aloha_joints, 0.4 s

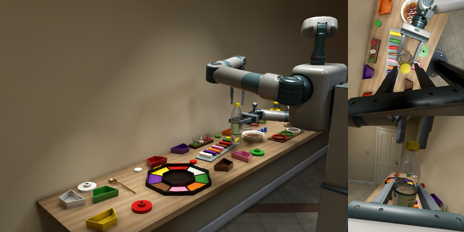R joints 26 41 -35 90 -43 61 -89, 574 -126 207, 6 100 0, 100 -6 0, 68. L joints 95 -1 -85 82 95 -95 -162, 572 -136 331, 0 0 -100, -91 -42 0, 55. Torso joints 860. Base. Camera -497 1540 764, 67 -69 -26, -72 -70 -1
[1.665, -0.026, -1.485, 1.423, 1.652, -1.663, -2.824, 0.43, 0.452, 0.719, -0.613, 1.579, -0.755, 1.059, -1.550, 0.54, 0.860, 0.000, 0.000, 0.000]

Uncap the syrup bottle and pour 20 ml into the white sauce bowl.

[1.656, -0.024, -1.493, 1.437, 1.637, -1.654, -2.817, 0.11, 0.451, 0.719, -0.611, 1.581, -0.753, 1.059, -1.551, 0.50, 0.860, 0.000, 0.000, 0.000]
